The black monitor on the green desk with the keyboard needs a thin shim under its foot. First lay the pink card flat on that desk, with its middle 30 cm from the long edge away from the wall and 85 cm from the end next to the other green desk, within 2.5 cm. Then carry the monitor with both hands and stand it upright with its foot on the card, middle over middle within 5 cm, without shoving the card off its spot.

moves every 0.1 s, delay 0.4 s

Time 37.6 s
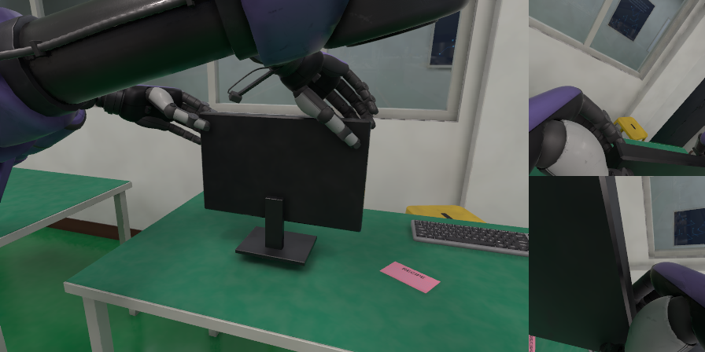C517 R556539459566571477532501595029t528555717i537610719m507610719r478609712l452609691e520479322 L462536493586540468466500406029t525446717i536391719m507390719r478390713l451391691e279568490

R538490482500502498500 L540494483500499499500e531445495
R538487482500502497500 L540495483500500499500e533450489
R537483483500502495500 L538497484499500498500e535457484
R535480484500502494500 L537498486499499496500e534475479
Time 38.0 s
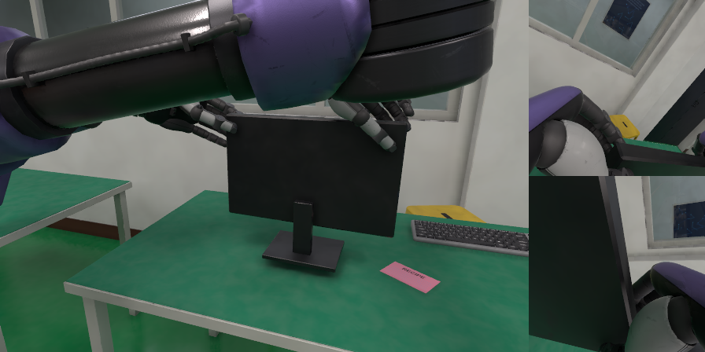C517 R575540451566571476534501594029t528555717i537610719m507610719r478609712l452609691e522489313 L481536487586539467464500407029t525446717i536391719m507390719r478390713l451391691e289546495

R531478486499502492500 L533501487499498494500e533502476
R527476488498502491500e498476513 L530504489498498493500e529521474
R521474490497502491500e497466514 L526507491497498492500
R517470491496501489500e496460515 L523508492496499491500
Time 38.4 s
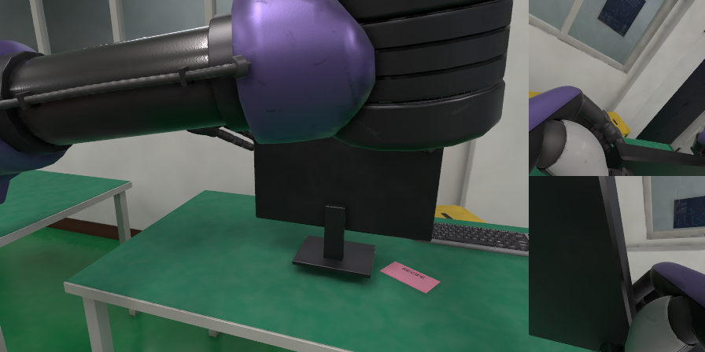C517 R593538444568569474535501594029t528555717i537610719m507610719r478609712l452609691e522496308 L500537480586536464462499408029t525446717i536391719m507391719r478390713l451391691e302525491

R511473493496501489500e496461517 L517511492496499491500
R505481495496501491500e496463518 L511513494496498492500
R500490497497501494500e497468518 L505512496497497494500
R497493498e497469518 L500508497
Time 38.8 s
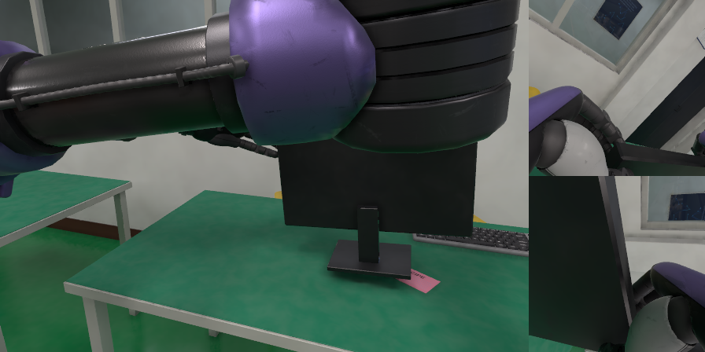C517 R606532439573562471537500593029t528555717i537610719m507610719r478609712l452609691e522496307 L514541477589526463461500408029t525446717i536391719m507391719r478390713l451391691e314529481

R496493498e497470518 L498501496
Re497472517 L497497497499499499500
hold
R496491497501501499500
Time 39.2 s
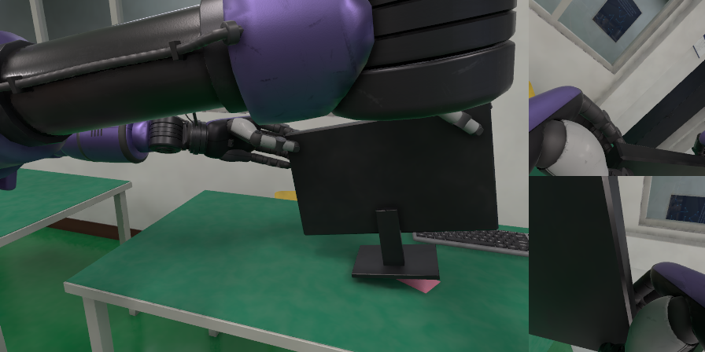C517 R611528438579552468537501593029t528555717i537610719m507610719r478609712l452609691e521492307 L520547476591517462461500408029t525446717i536391719m507391719r478390713l451391691e319543473

R496491497
hold
R496492497 L498496497
R496494497e497472517 L498498498
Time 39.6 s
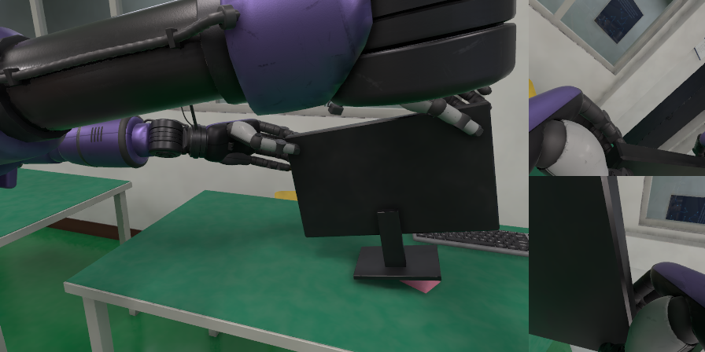C517 R611529438579552468537501593029t528555717i537610719m507610719r478609712l452609691e520490307 L519548475591516463462500407029t525446717i536391719m507390719r478390713l451391691e319547471

R496497497e496469517 L498500498
R496498497e496469518 L497501498
R496498497e496470518 L497503497
R496498496e496470518 L498502497
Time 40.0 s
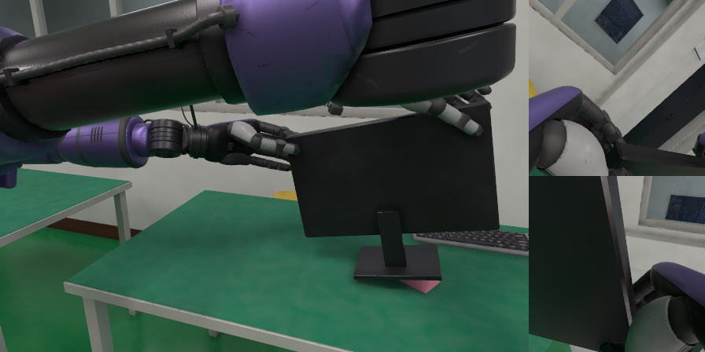C517 R610529438579552468537501593029t528555717i537610719m507610719r478609712l452609691e521490307 L519549475591516463462500407029t525446717i536391719m507390719r478390713l451391691e319547471

R496497495e496471519 L498501497
R497498495e495470519 L498502497
Re496473520 L499502497
hold
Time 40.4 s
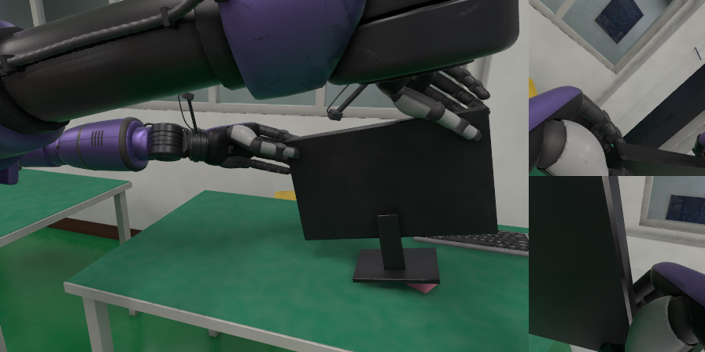C517 R610531438579552468537501593029t528555717i537610719m507610719r478609712l452609691e520486307 L519551476591516463462500407029t525446717i536391719m507390719r478390713l451391691e319549471

hold
hold
L499504497t502484496i500508498m500505499r500502499
L498504497t499500500i500501500m500501500r500501500
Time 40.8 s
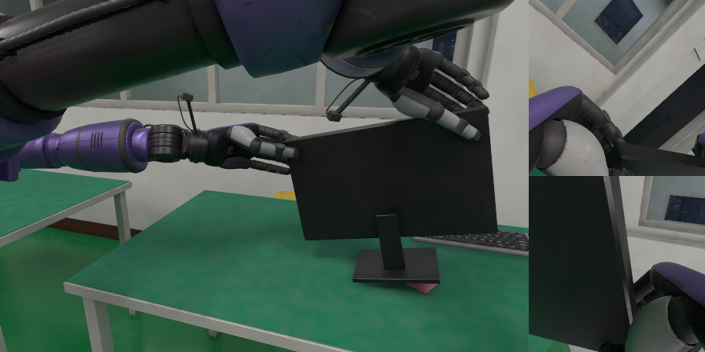C517 R610531438580551468537500593029t528555717i537610719m507610719r478610712l452609691e519482307 L519551476591516463462501407029t526446717i536391719m507390719r478390713l451391691e319550470

R498499495 L498503497t500502500i500499500m500499500r500499500l500498500
Lt500502500i500498500m500497500r500497500l500497500
R502501493501501501500e497479518 Lt500503500i500497500m500496500r500496500l500495500
R507503491501501502500e496476517 L498502498t500507500i500492500m500493500r500493500l500488500
R513505488502501504500e496476516 L495501500t500515500i500483499m500488499r500486499l501483500
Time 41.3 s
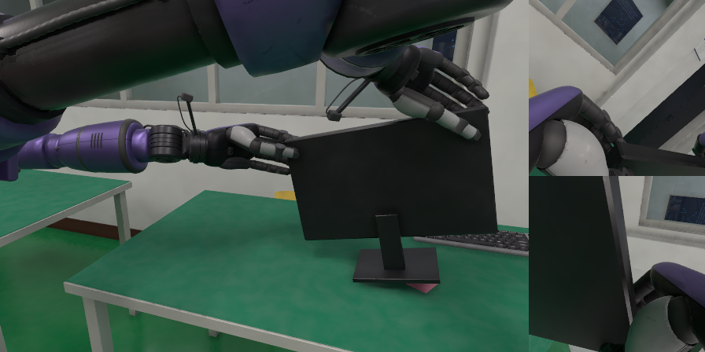C517 R610531438580551468537500593029t528555717i537610719m507610719r478610712l452609691e519482307 L519551476592516463462501407030t526447717i537390719m507390720r478389713l451391691e319550470

R518508486503501506500e495475515 L491501502t501521500i500479499m500476498r500475498l501479500
R520509485503501506500e495475516 L487500504t501520500i500472498m501476498r500479499l500478500
R520509486504501506500e495477517 L483498506i500487500m500486500r500488500l500486500
R519509487504501506500e495477518 L479496508t500506500i500498501m500498501r500498501
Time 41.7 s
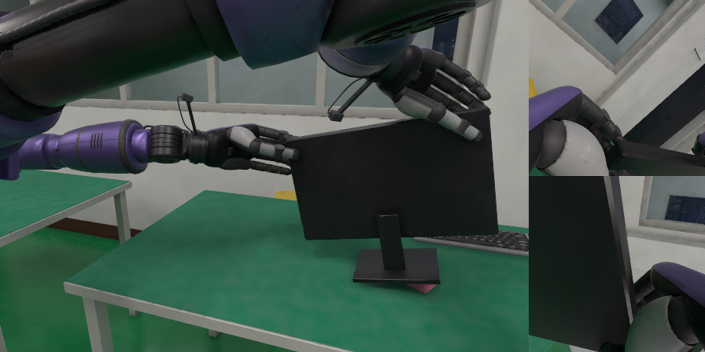C517 R611532438579553469537500593029t527555717i537610719m507610720r478610712l452609691e518479307 L519551475591515463462500407041t526451717i537384720m507383720r478383713l451384691e319551470

R519512487504500506500e496480520 L475497509i500505501m500503501
R516510488504500505500e497481521 L473496510i500504500
R513508490504501503500e497483523 L473497510
R509505492503501502500e499487523 L476496509i500501500
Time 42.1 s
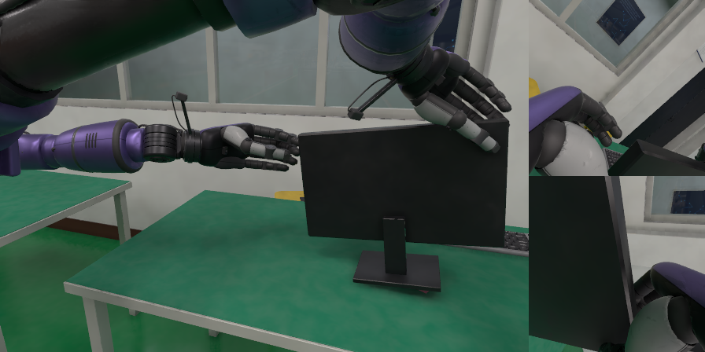C517 R620538434573561470538501593029t528555717i537610719m507610720r478610712l452609691e516472307 L514551477592516464464500407093t526474717i537354718m507357718r478359712l452357692e315552474

R507503494502500502500e500491522 L479497508
R505502494502500501500e500491522 L485498505
R504502495502500500500e500492522 L491500503
Re501495520 L496500501
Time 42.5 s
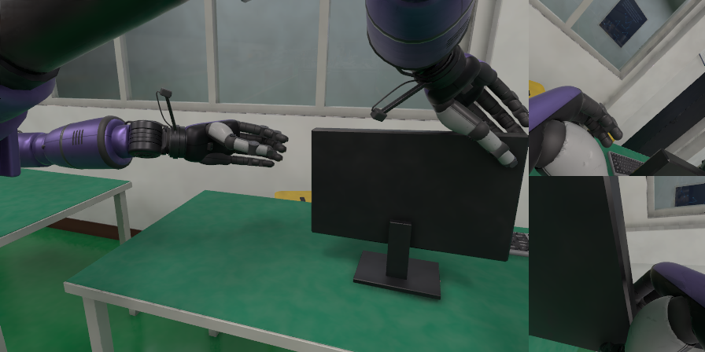C517 R628544430567568472538501593029t528555717i537610719m507610720r478610712l452609691e513465309 L503549482592516465464500407091t526476717i537360719m507359719r478359713l452356692e304553482

R500500497501501500500 L498500500
hold
L499500499
hold
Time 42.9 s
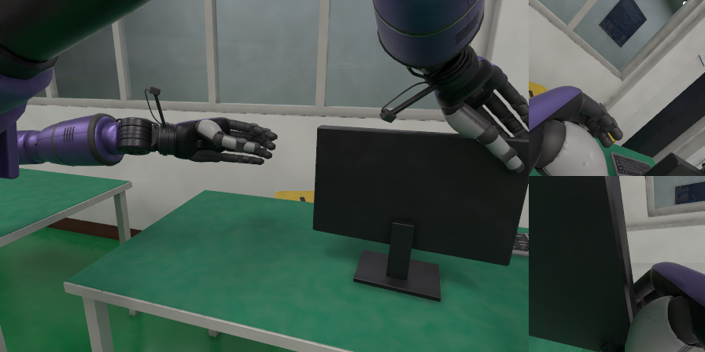C517 R630546429566571473537500593029t528555717i537610719m507610720r478610712l452609691e512461311 L497548484592516464463500407090t526476717i537360719m507359719r478359713l452356692e298552487

hold
Rt502516496i500491498m500495498r500498500e502497521
Rt501500500i500499500m500499500r500499500e500492523
Rt500499500i500501500m500501500r500501500l500502500e499490525
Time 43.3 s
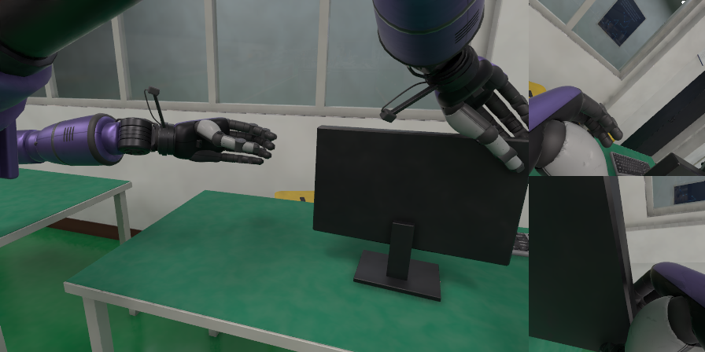C517 R630546429566571473537500593029t528555717i537610719m507610720r478610712l452609691e512460312 L496548485591516463462500407090t526476717i537360719m507359719r478359713l452356692e297552487

Rt500498500i500503500m500503500r500503500l500503500e499491525
Rt500497500i500504500m500504500r500505500l500505500
R499497497t500492500i500508500m500509500r500508500l500512500
R497492498t499484500i500516500m500515500r500515500l501517500
